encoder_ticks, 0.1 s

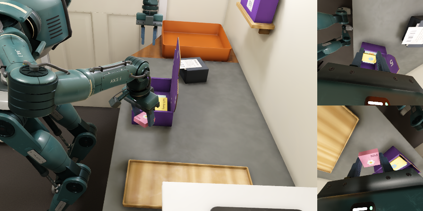R joints 101 64 -113 117 87 -64 6, 425 -249 135, 15 15 -98, -73 68 0, 49. L joints 107 53 -111 106 109 -70 -47, 446 200 193, -2 -25 -97, 100 -7 0, 36. Torso joints 394. Base. Camera 399 -955 738, 8 79 -61, 100 -5 7
3201,2775,758,3381,3038,1322,2116,49,3264,2655,788,3251,3285,1249,1516,36,394,0,0,2048

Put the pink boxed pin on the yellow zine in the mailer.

3178,2710,776,3364,3055,1334,2057,43,3264,2655,788,3251,3285,1249,1516,36,395,0,0,2048
